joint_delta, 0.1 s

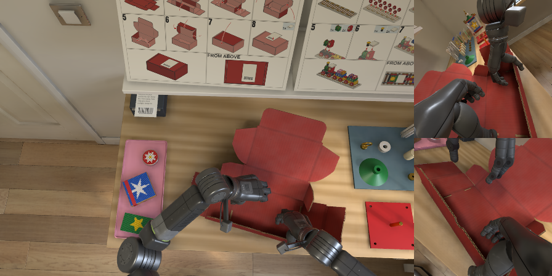R joints 81 15 -84 90 65 -67 47, 483 70 27, -28 4 -96, 82 53 -22, 65, tips 17 6 125, 21 84 126, 5 86 124, -12 84 121, -27 86 109. L joints 54 41 -26 99 77 -88 -22, 518 213 121, -1 -4 -100, -54 84 -2, 70, tips 15 -4 124, 21 -89 125, 4 -89 125, -12 -90 122, -27 -90 109. Torso joints 208. Base. Camera 317 255 1163, 30 14 -94, 41 -91 -1

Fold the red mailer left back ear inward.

R494498498489508501490498t498502500i500502500m499501501r500500500l500500500 L473533530521492510583501t500500500i500500500m500501500r500500500l500498499 B500500500
